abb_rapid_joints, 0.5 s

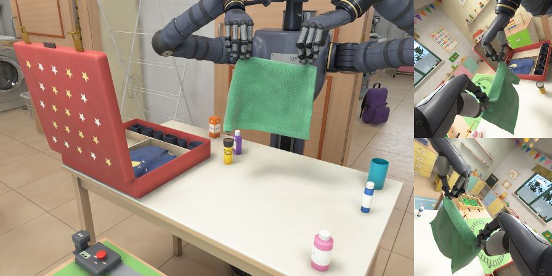R joints 100 34 -59 110 71 -85 46, 517 -45 386, 24 13 -96, 84 46 28, 0, tips 18 38 124, 21 52 126, 6 53 126, -13 47 122, -28 49 109. L joints 110 51 -75 102 106 -65 5, 518 121 385, 15 -19 -97, -59 77 -24, 0, tips 14 -39 125, 21 -52 126, 7 -53 126, -13 -47 121, -28 -49 110. Torso joints 584. Base. Camera 1435 230 533, -85 -36 -38, -39 92 0
T_ROB_R: MoveAbsJ [99.9,34.0,-59.3,110.5,71.1,-85.1,46.3], vmax, fine, tool0;
T_ROB_R: g_MoveTo 0.0;
T_ROB_R: Set_thumb [17.6,38.4,124.4];
T_ROB_R: Set_index [21.1,52.3,126.1];
T_ROB_R: Set_middle [5.8,52.7,125.7];
T_ROB_R: Set_ring [-12.7,47.3,121.8];
T_ROB_R: Set_little [-27.8,49.1,109.3];
T_ROB_L: MoveAbsJ [110.0,51.1,-75.0,102.2,106.4,-65.3,4.8], vmax, fine, tool0;
T_ROB_L: g_MoveTo 0.0;
T_ROB_L: Set_thumb [13.7,-38.6,124.7];
T_ROB_L: Set_index [21.0,-52.0,126.1];
T_ROB_L: Set_middle [6.9,-53.3,126.4];
T_ROB_L: Set_ring [-12.6,-46.9,121.1];
T_ROB_L: Set_little [-27.7,-49.2,109.6];
Set_torso [584.2];
Set_base [0.0,0.0,0.0];

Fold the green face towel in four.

T_ROB_R: MoveAbsJ [91.0,33.6,-61.6,111.6,70.1,-77.3,38.3], vmax, fine, tool0;
T_ROB_R: Set_thumb [20.1,76.3,103.2];
T_ROB_R: Set_index [18.9,29.3,114.8];
T_ROB_R: Set_middle [5.2,41.3,119.6];
T_ROB_R: Set_ring [-12.7,47.5,121.8];
T_ROB_R: Set_little [-27.7,49.3,109.3];
T_ROB_L: MoveAbsJ [103.5,57.4,-78.4,107.9,103.4,-59.6,1.6], vmax, fine, tool0;
T_ROB_L: Set_thumb [20.5,-78.1,102.4];
T_ROB_L: Set_index [18.9,-27.7,114.3];
T_ROB_L: Set_middle [5.2,-39.8,119.4];
T_ROB_L: Set_ring [-12.7,-46.9,121.1];
T_ROB_L: Set_little [-27.6,-49.2,109.5];
